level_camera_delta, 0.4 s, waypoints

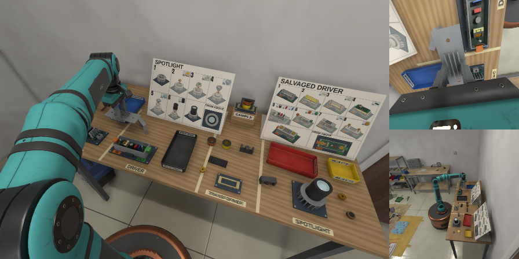R -314 533 602, -1 100 1, -31 0 -95, 29. Base. Camera 674, 2 73 69, 100 -2 0

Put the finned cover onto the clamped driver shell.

R545535401500501499471 B500500500
